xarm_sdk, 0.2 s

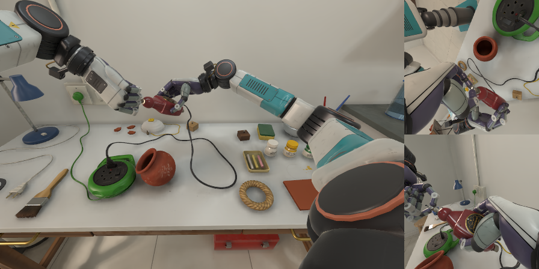R 574 -336 976, 8 78 -62, 98 6 20, 67, tips 15 11 122, 20 94 122, 3 92 123, -13 94 121, -28 99 99. L 560 -247 1022, 15 -87 -47, 78 -19 60, 0, tips 18 -37 104, 19 -57 104, 7 -32 70, -8 -29 64, -17 -31 57. Camera 140 -64 1201, 57 -59 -58, -72 -70 0
right.set_servo_cartesian([574.1, -336.1, 976.1, 161.6, -49.6, 107.6])
right.set_gripper_position(611)
right.move_thumb(15.1, 11.2, 122.4)
right.move_index(20.4, 94.4, 121.7)
right.move_middle(3.1, 91.9, 122.9)
right.move_ring(-12.8, 93.9, 120.9)
right.move_little(-28.0, 99.1, 99.1)
left.set_servo_cartesian([560.5, -247.0, 1022.5, 128.4, 40.5, 37.1])
left.set_gripper_position(0)
left.move_thumb(18.3, -36.8, 103.8)
left.move_index(19.0, -57.5, 103.7)
left.move_middle(6.7, -32.1, 69.7)
left.move_ring(-7.6, -29.0, 64.1)
left.move_little(-17.0, -31.4, 56.7)

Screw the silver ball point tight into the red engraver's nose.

right.set_servo_cartesian([573.5, -335.8, 977.8, 161.4, -49.5, 108.0])
right.set_gripper_position(473)
right.move_thumb(18.9, 59.2, 104.0)
right.move_index(20.3, 77.0, 123.7)
right.move_middle(4.6, 70.3, 120.6)
right.move_ring(-12.8, 87.6, 121.6)
left.set_servo_cartesian([559.5, -245.3, 1021.4, 120.5, 20.9, 21.5])
left.move_thumb(18.7, -44.7, 98.7)
left.move_index(21.0, -47.9, 98.3)
left.move_middle(6.7, -32.2, 70.3)
left.move_ring(-7.8, -29.3, 62.9)
left.move_little(-16.4, -31.5, 57.4)
